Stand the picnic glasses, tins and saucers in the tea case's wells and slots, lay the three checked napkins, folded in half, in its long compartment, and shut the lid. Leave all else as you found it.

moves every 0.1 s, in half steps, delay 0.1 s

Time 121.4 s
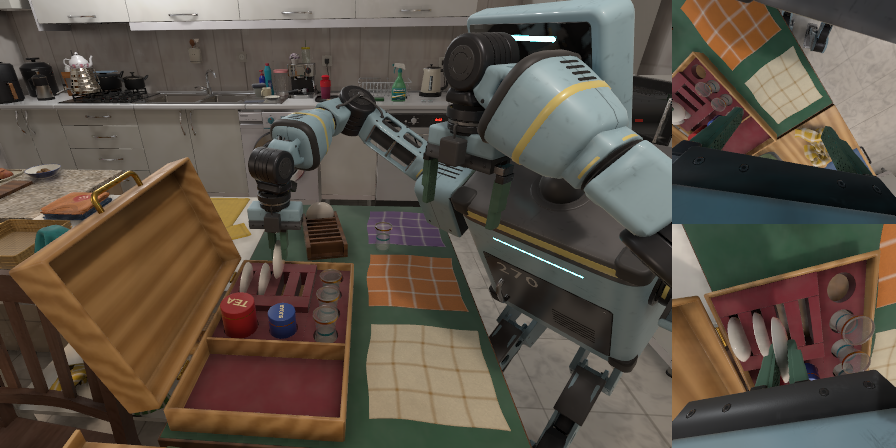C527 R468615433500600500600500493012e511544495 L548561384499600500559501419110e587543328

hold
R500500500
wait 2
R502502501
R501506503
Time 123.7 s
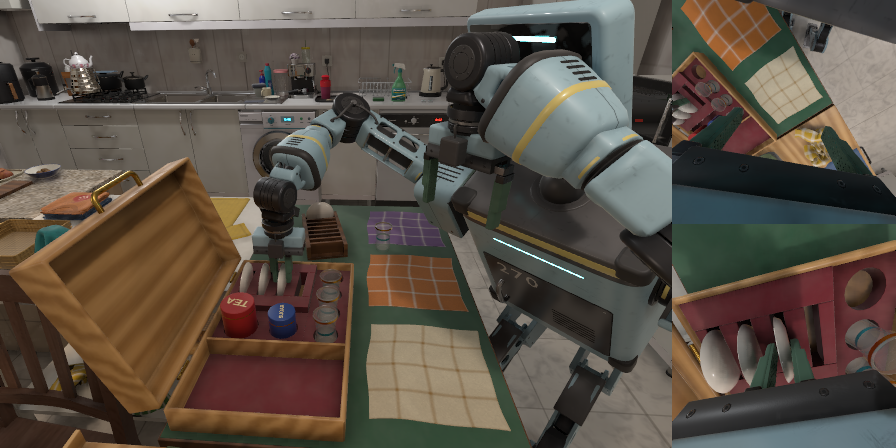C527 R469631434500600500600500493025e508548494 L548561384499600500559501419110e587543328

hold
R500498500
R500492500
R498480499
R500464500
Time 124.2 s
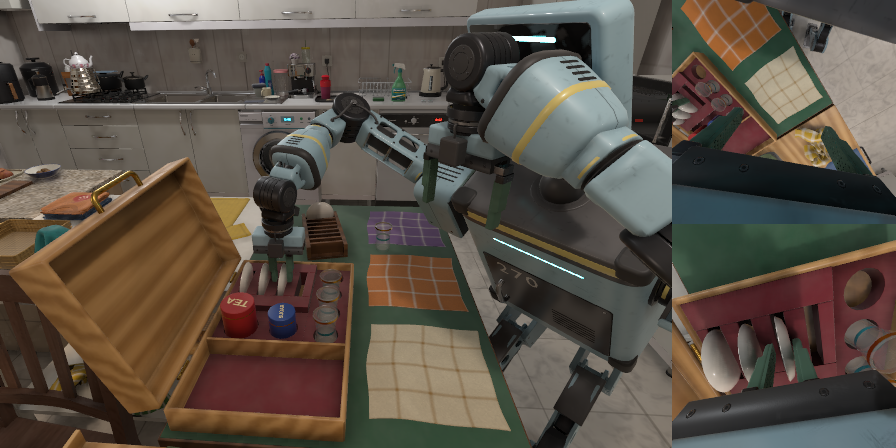C527 R469630434500600500600500493025e509548495 L548561384499600500559501419110e587544329

R502448501
R502436501
R500430504500502500504
R502436516500506500500
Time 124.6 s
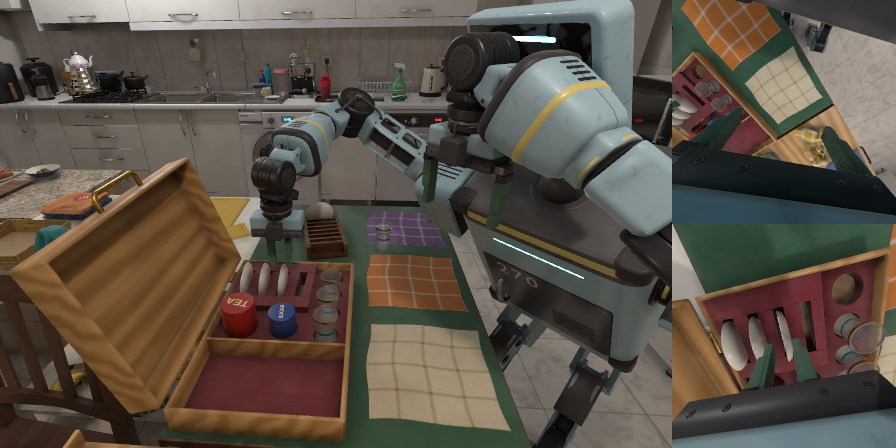C527 R469618434500600500600500493027e511545496 L548561384499600500559501419110e587544328

R506448528501512498504
R508466535501518498500
R506478534500520500500
R505488526500514500500
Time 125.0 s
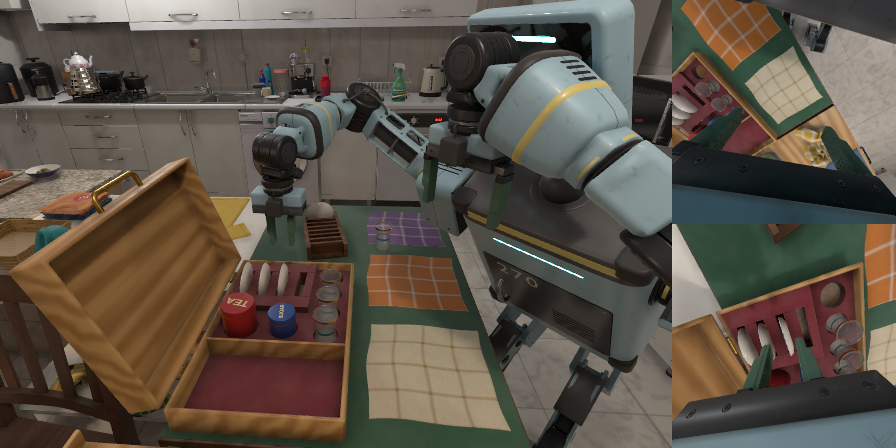C527 R470608440500600500598500482033e515543501 L548561384499600500559501419110e587544328

R504494517500508500500
hold
hold
R500500500
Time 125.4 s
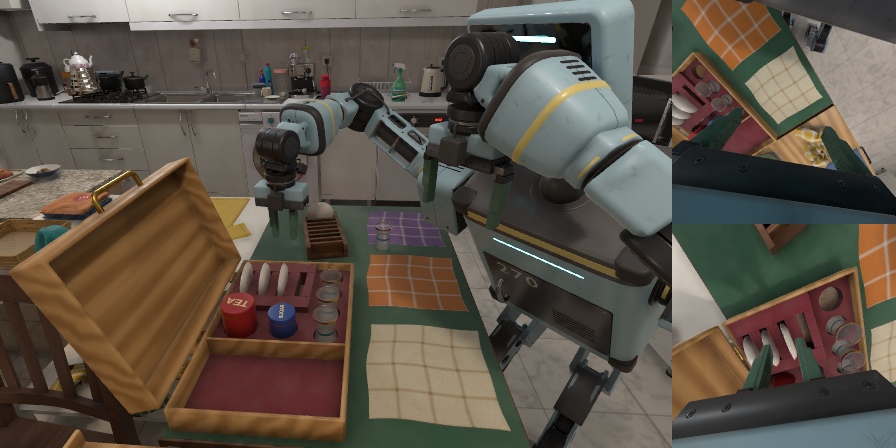C527 R471607443500600499597500477033e517543505 L548561384499600500559501419110e587544328

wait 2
R499500504502502501500
R496498509502504501500
R495496518502506501500e509490504
R494496526503510503500e515486506
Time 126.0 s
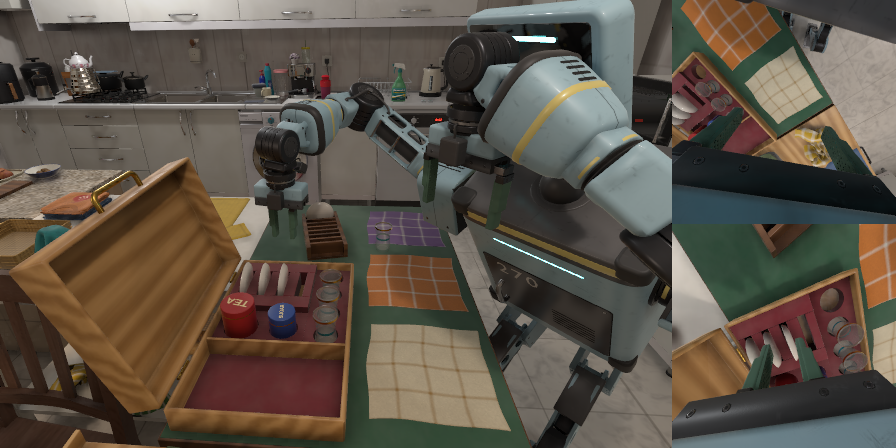C527 R470606444500600501597500475033e518543505 L548561384499600500559501419110e587544328

R493492536505514504500e519488512
R493492547505518504500e521490517
R492490555505522504500e528486521
R493490564504526506500e532484523
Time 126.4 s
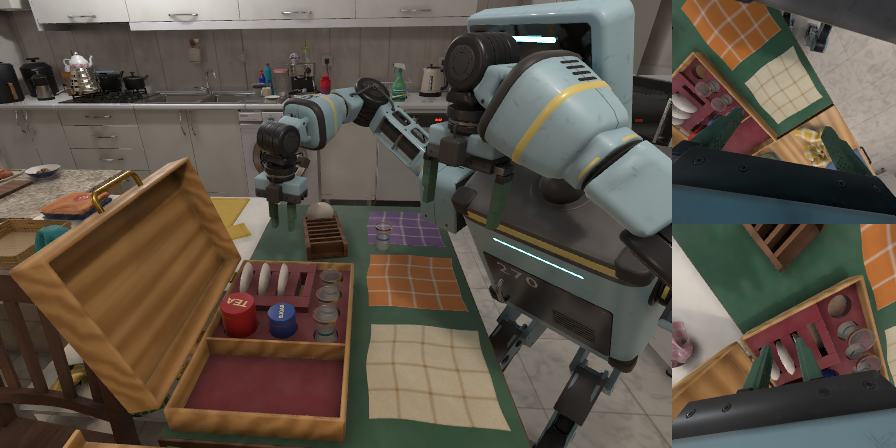C527 R469605453497600504593504464033e521541507 L548561384499600500559501419110e587544328

R496488573504528506500e538486525
R498490578504530506500e539488528
R501490586504534506500e542490529
R504492589503536503500e545492532
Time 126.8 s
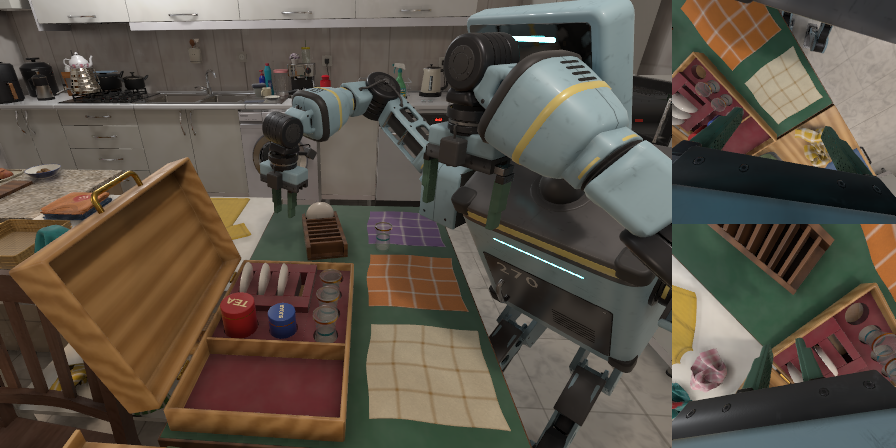C527 R468602469494600507583509445033e529538513 L548561384499600500559501419110e587544328

R509496593503536503500e547496533
R515500596501536503500e549498534
R522504594499536502500e550504536
R525508591497536501500
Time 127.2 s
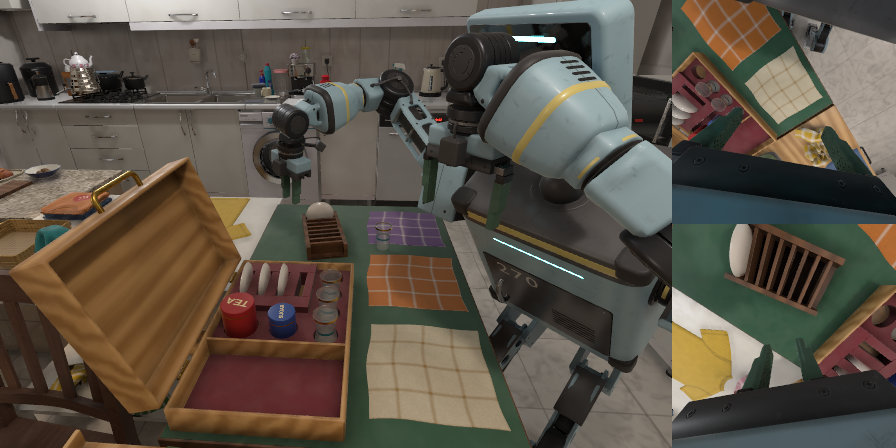C527 R471602489494599509565511425033e540537520 L548561384499600500559501419110e587544328

R529514586497536501500
R531518581496536500500e547514533
R532522572494532498500e543520534
R533526564494530498500e538522530
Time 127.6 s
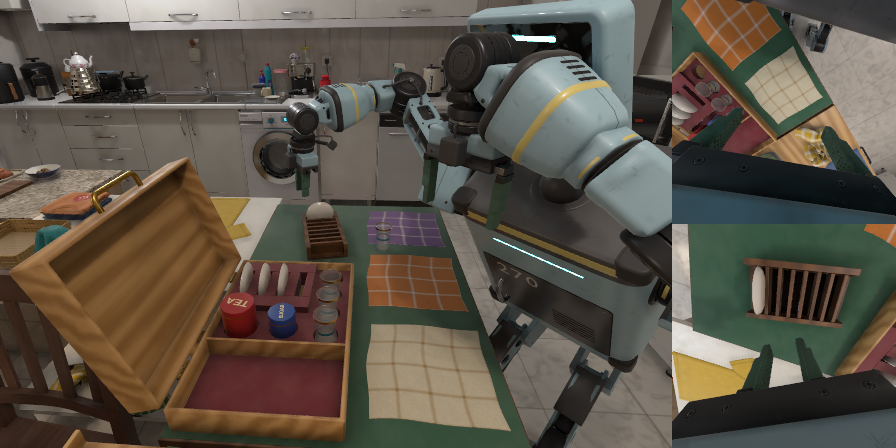C527 R477605507495600507542509410033e551539528 L548561384499600500559501419110e587543328

R532528555494528498500e536520524
R532526546494524498500e533520521
R528524539495520496500e527520519
R523522530495516496500e520516514
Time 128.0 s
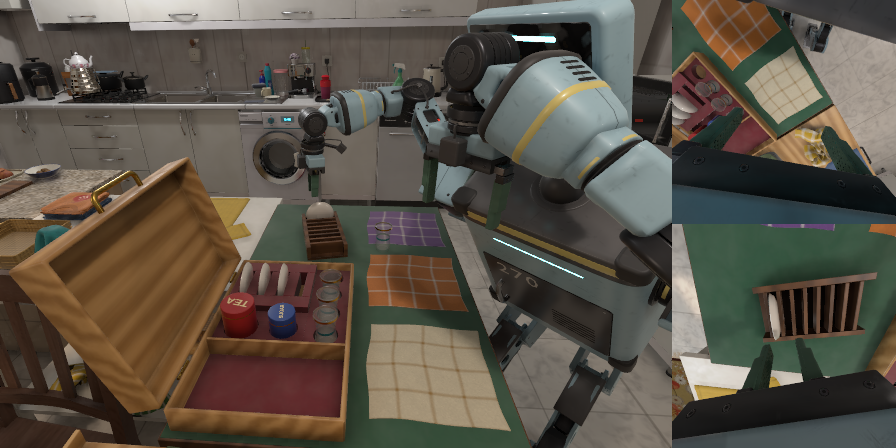C527 R484611518498600503524503403033e559544534 L548561384499600500559501419110e587544328

R519518522495512496500e517514511
R513514516496508499500e514510509
R507508509498506499500e507506505
R503504503
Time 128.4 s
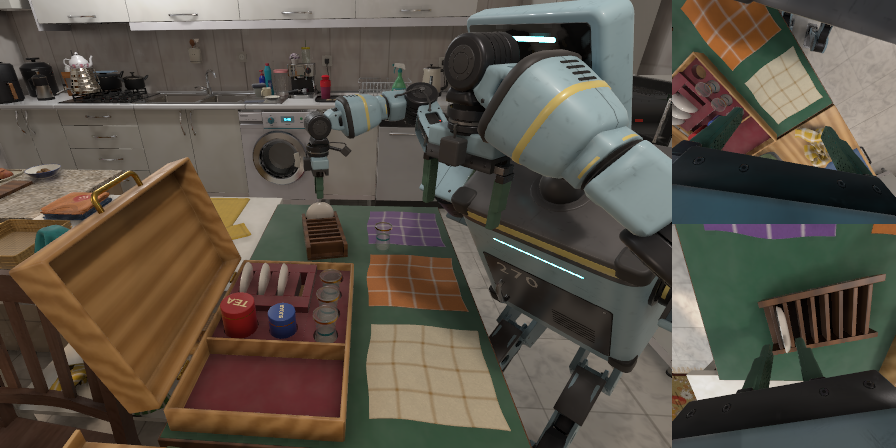C527 R488614523500600500516500401033e563547536 L548561384499600500559501419110e587544328

hold
hold
R500504500
R500510500
R501522498
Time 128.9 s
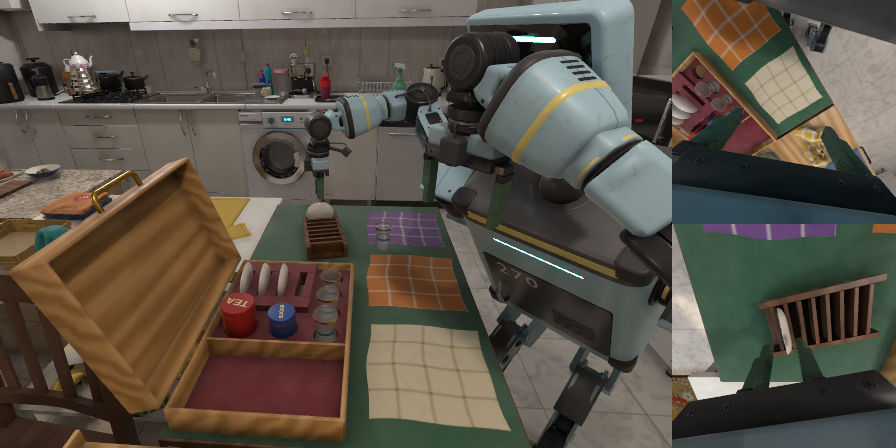C527 R488615523500600500515500401033e563548537 L548561384499600500559501419110e587544329

R500532500
R498542499
R498544499
R500544500
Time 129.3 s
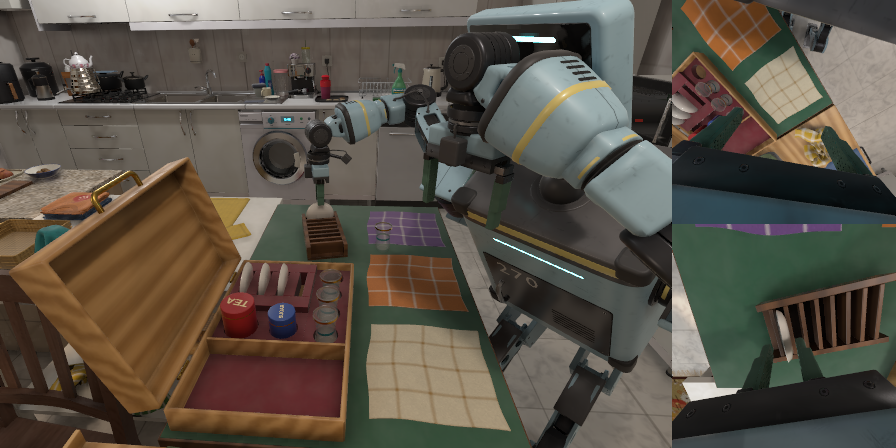C527 R488621523500600500515500401033e562549537 L548561384499600500559501419110e587544329

R500536500
R500526500
R500516500
hold
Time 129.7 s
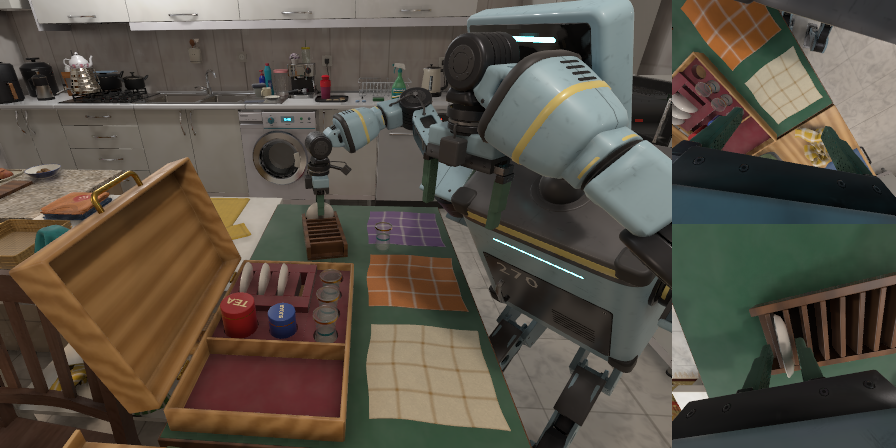C527 R488629523500600500515500401033e560551538 L548561384499600500559501419110e587544329

hold
hold
R500500500500500500497
hold
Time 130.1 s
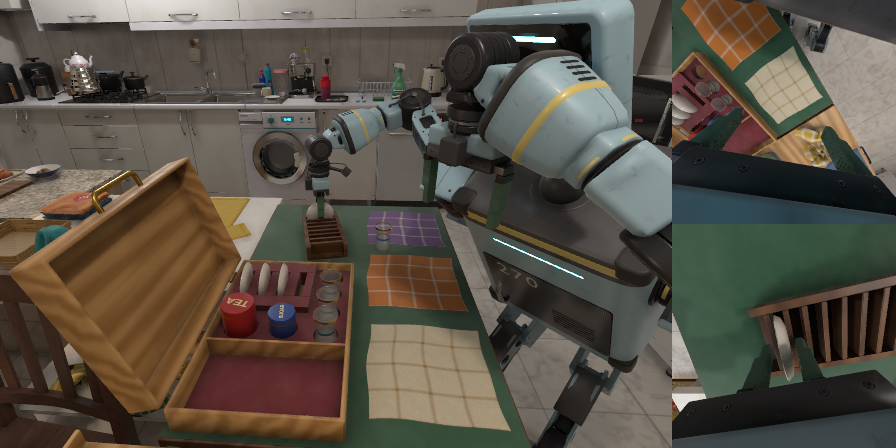C527 R488630523500600500515500401032e560551538 L548561384499600500559501419110e587544329

R500500500500500500497
hold
R500500500500500500497
hold
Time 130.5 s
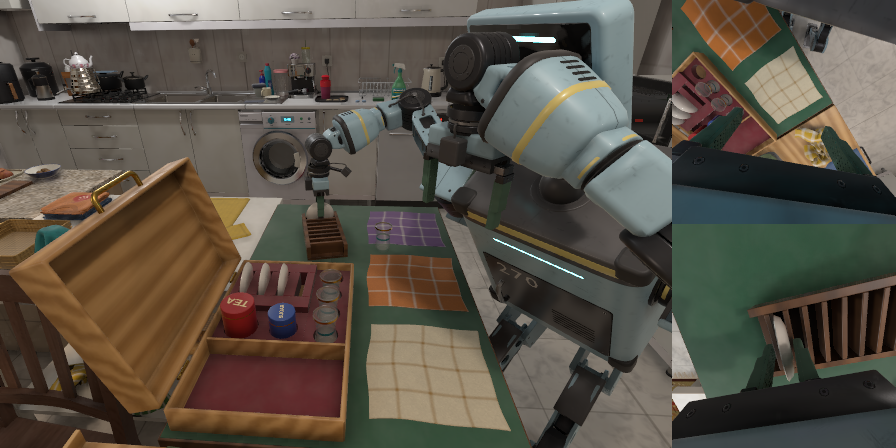C527 R488630523500600500515500401023e560551538 L548561384499600500559501419110e587544329

R500500500500500500497
hold
R500500500500500500497
hold
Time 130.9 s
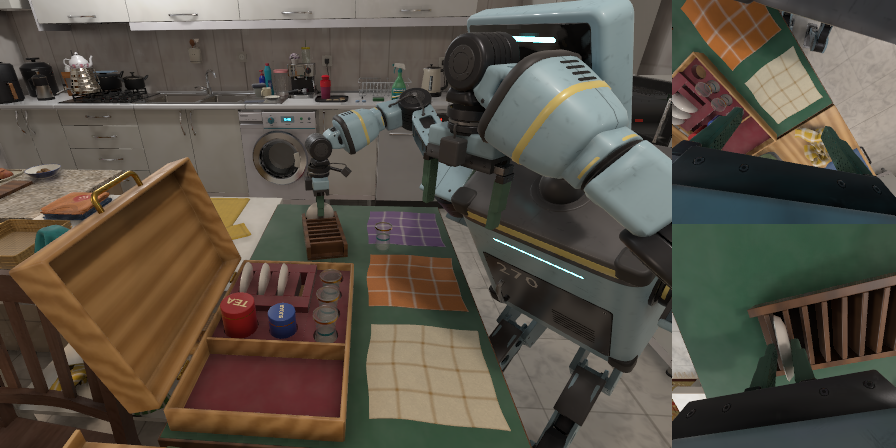C527 R488630523500600500515500401017e560551538 L548561384499600500559501419110e587544329

R500500500500500500497
hold
R500500500500500500497
hold
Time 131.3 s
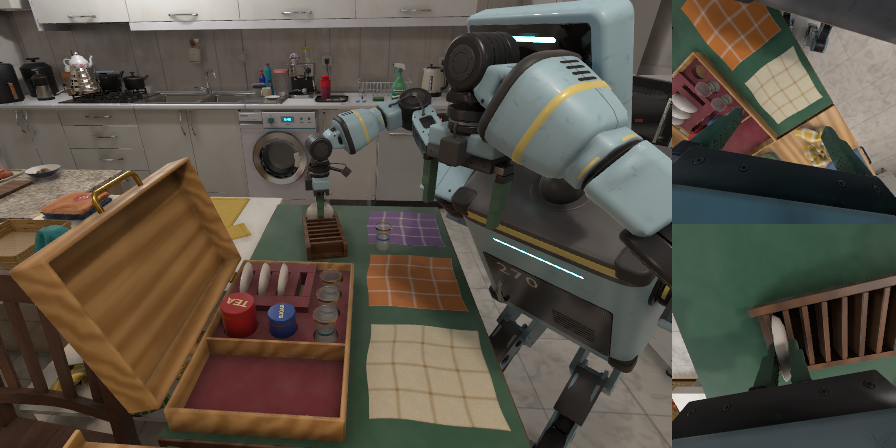C527 R488630523500600500515500401012e560551538 L548561384499600500559501419110e587544329

R500500500500500500497
hold
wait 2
R500490500
R500478500
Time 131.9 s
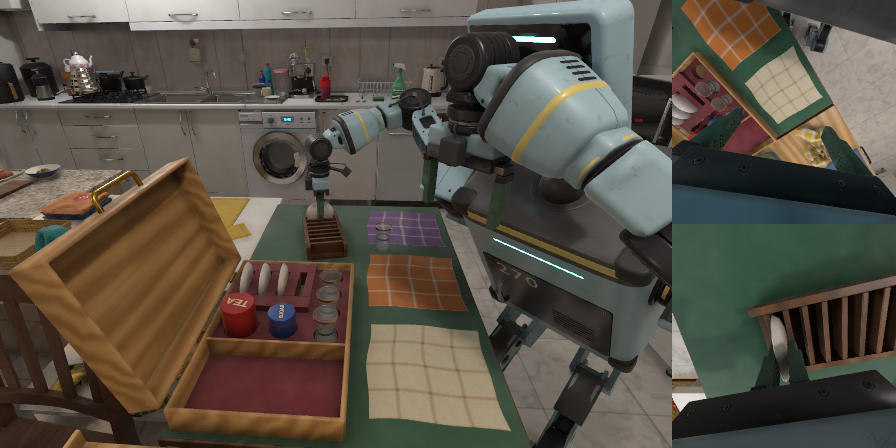C527 R488630523500600500515500401012e560551538 L548561384499600500559501419110e587544329

R500458500
R502440501500498500500
R502426501500490500500
R500420496500482500500
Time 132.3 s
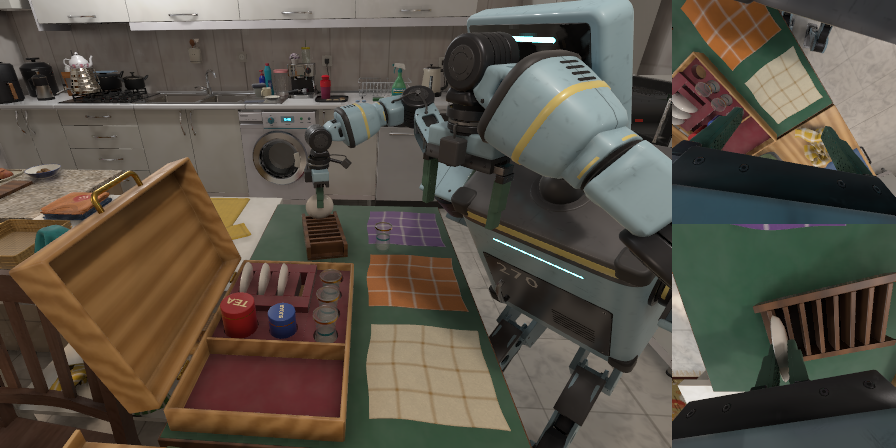C527 R488622523500600500516500401012e562549537 L548561384499600500559501419110e587544329

R497432480500472500500
R497450463500466500500
R493474440500466500500
R491488422500468500500
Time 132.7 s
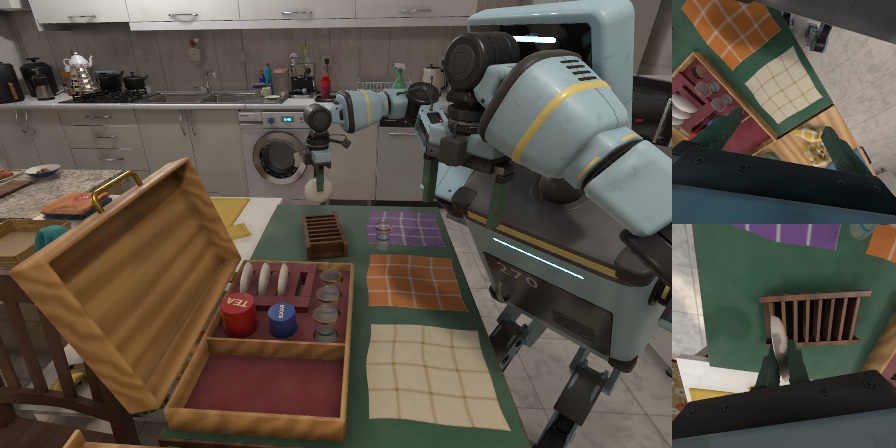C527 R488608520500600500531500405012e563547536 L548561384499600500559501419110e587544329

R491498413501468498500
R491500413500468500500
R489500412500468500500
R491500413500468500500
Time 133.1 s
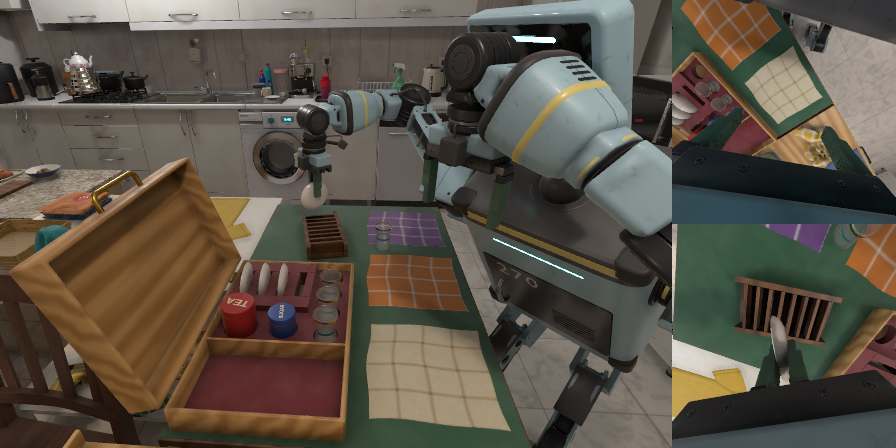C527 R486606501500600500556500417012e555548535 L548561384499600500559501419110e587544329

R491500411498466499500
R491500411498466499500
R491500413500468500500
R491502413499472502500
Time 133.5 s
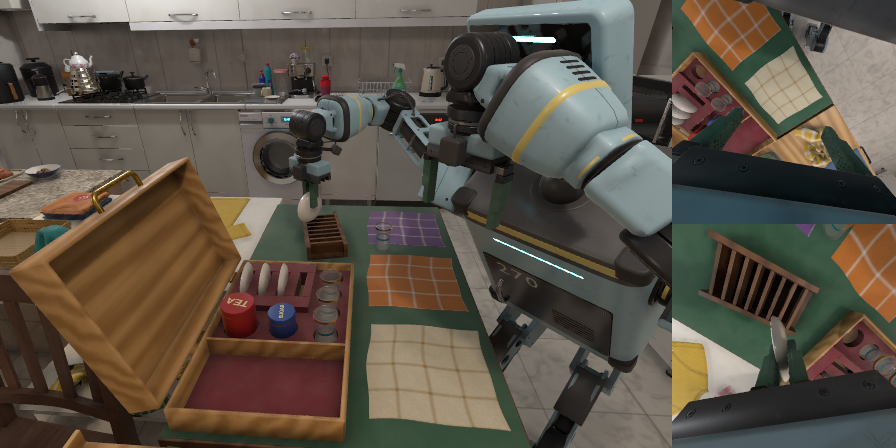C527 R484606482500600500575500434012e542551532 L548561384499600500559501419110e587544329

R491502413497472501500
R492500414498468499500
R493500412500466500500
R493500412500466500500
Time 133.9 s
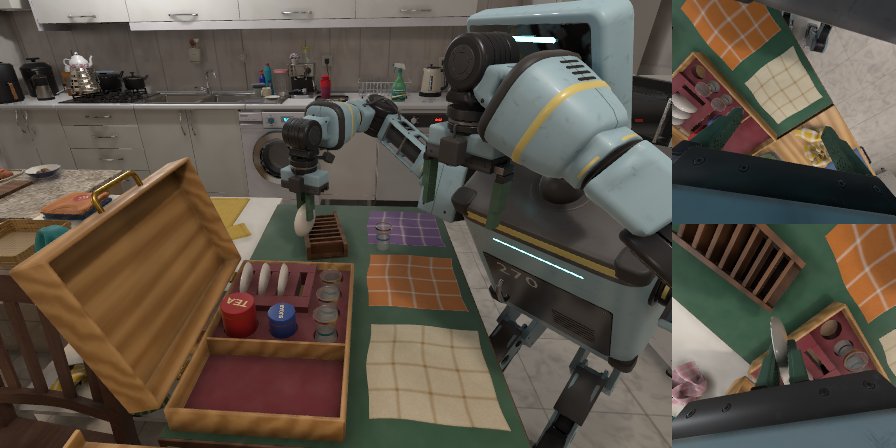C527 R482606466500600500586500449012e529553524 L548561384499600500559501419110e587544329

R494502414497466501500
R494502416497466501500
R495506419499466502500
R496514421500468500500
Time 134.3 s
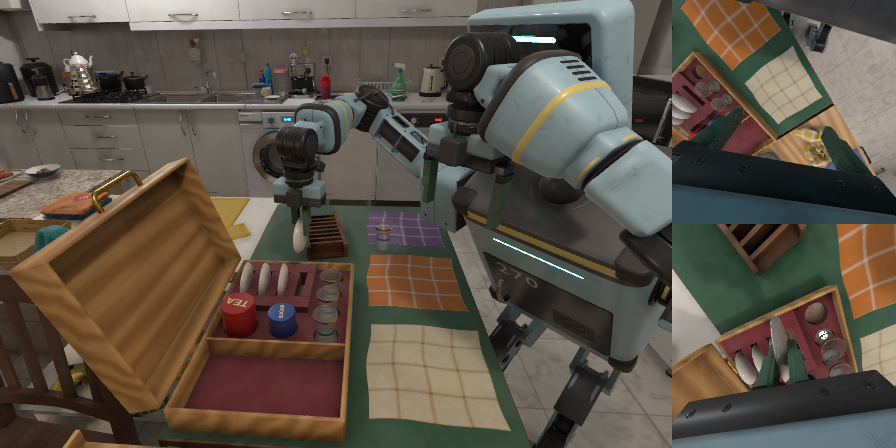C527 R480607445500600500597500476012e521545511 L548561384499600500559501419110e587544329

R496530443498478499500
R498546467497490501500
R499540487
R499528497
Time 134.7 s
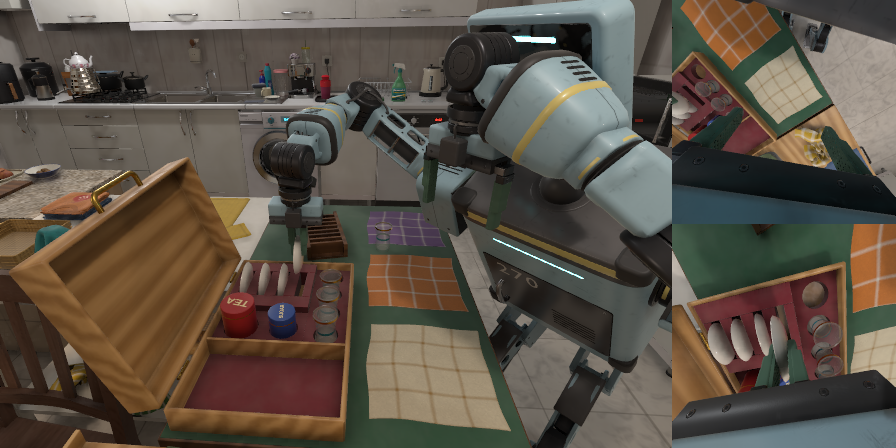C527 R480613433500600500600500492012e515542500 L548561384499600500559501419110e587544329

R500512500500500500500
hold
hold
hold
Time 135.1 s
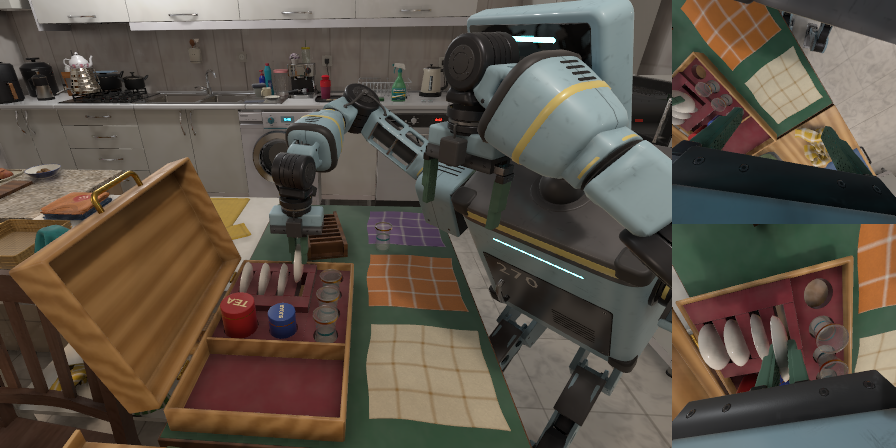C527 R480617433500600500600500493012e514543499 L548561384499600500559501419110e587544329

R499502502
R497506501
R497512501
R500518500
R500522500
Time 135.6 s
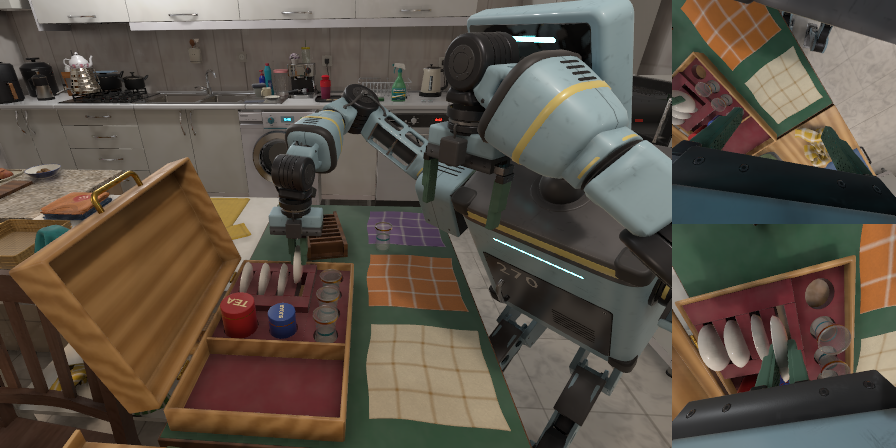C527 R480618433500600500600500492012e514543499 L548561384499600500559501419110e587544329

R500524500
R500526500
R500526500
R500526500
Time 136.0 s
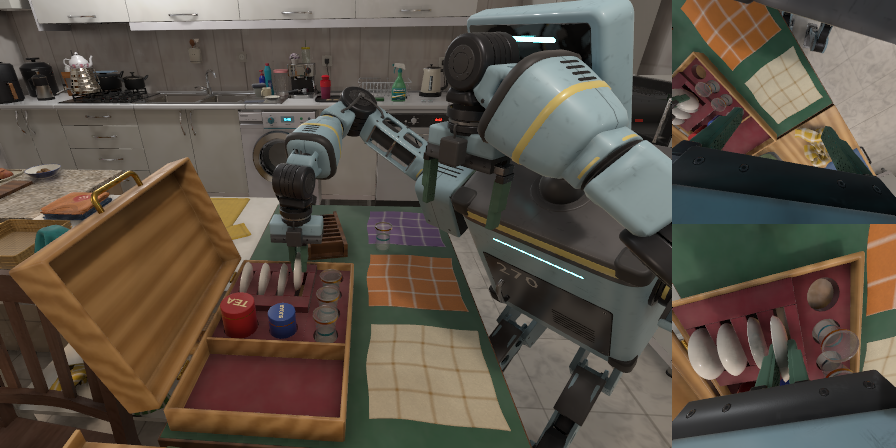C527 R480623433500600500600500492012e512545499 L548561384499600500559501419110e587544329

R500526500
R500524500
R500520500
R500514500
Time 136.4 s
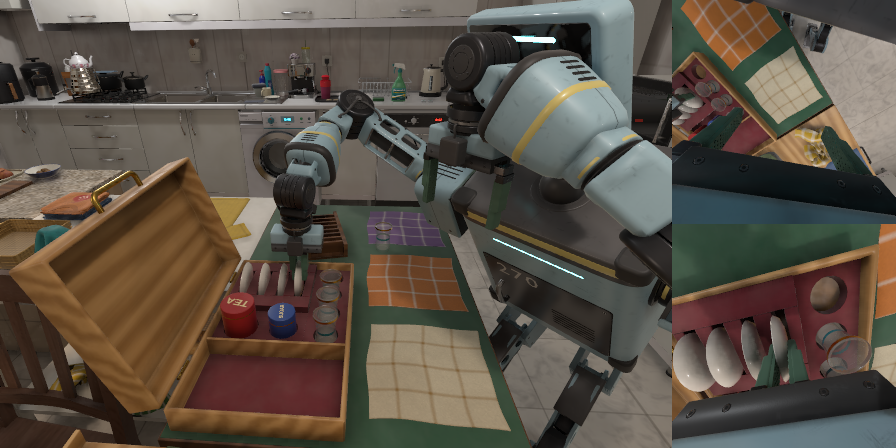C527 R480629433500600500600500492012e511547498 L548561384499600500559501419110e587544329

R500508500
hold
hold
hold
R500504500500500500513
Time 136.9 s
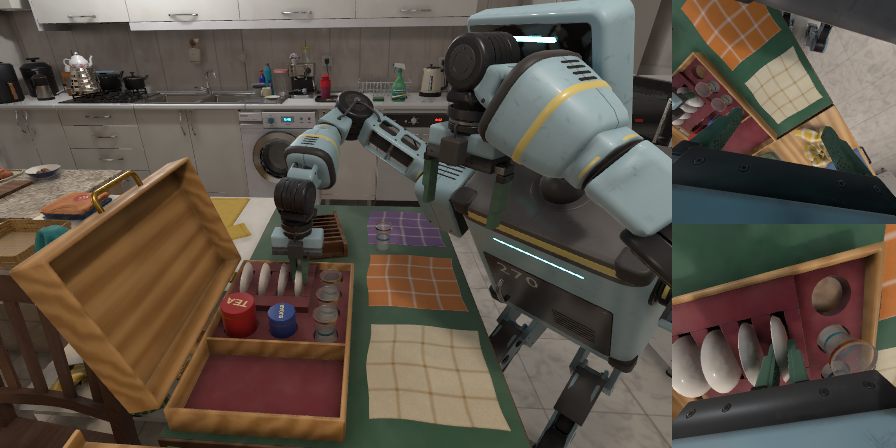C527 R480630433500600500600500492012e511547498 L548561384499600500559501419110e587544329

hold
hold
hold
R500494500
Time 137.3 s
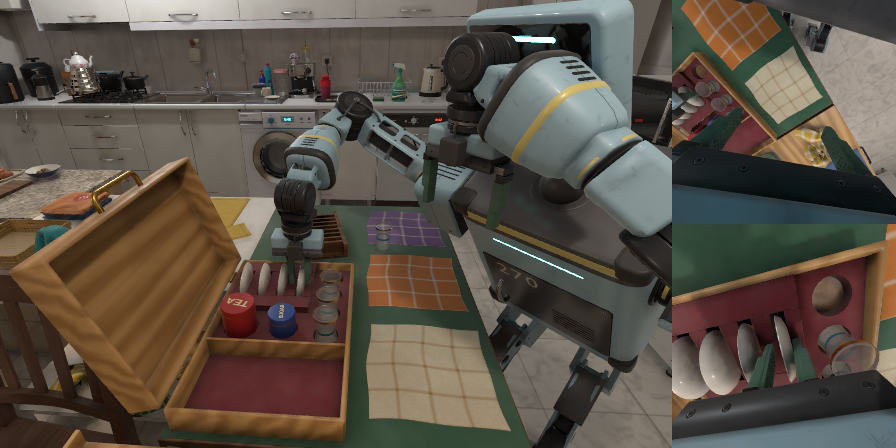C527 R480631433500600500600500492025e510547498 L548561384499600500559501419110e587544329

R500486500
R500474500e508486501
R500458500
R500442500
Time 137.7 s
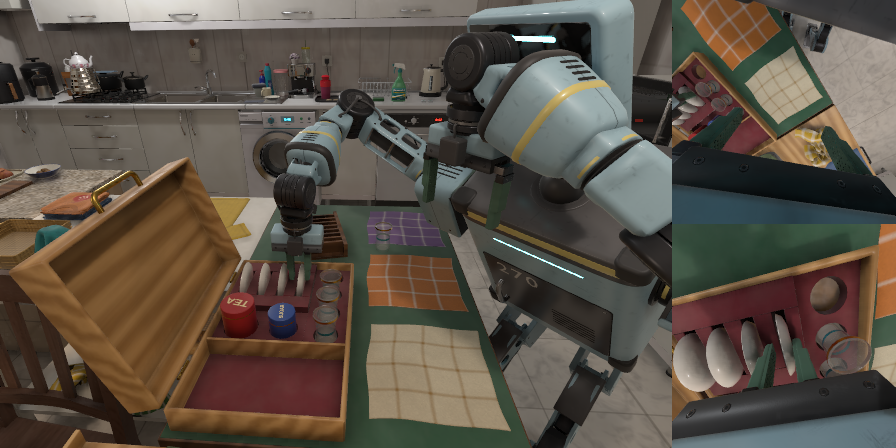C527 R480627433500600500600500492025e511546498 L548561384499600500559501419110e587543329

R502430501
R510428502500500500517
R523430502
R532438501500500500537
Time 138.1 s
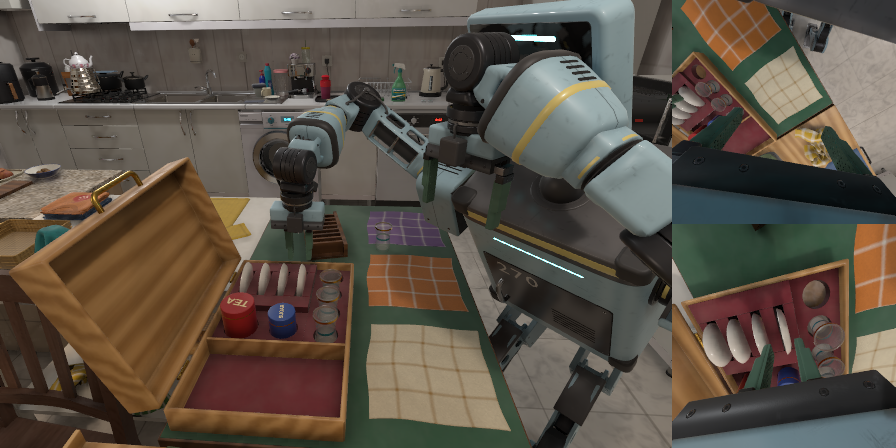C527 R480614433500600500600500492030e515542500 L548561384499600500559501419110e587543328

R540454502
R537470504501500498519
R525480503
R513490501
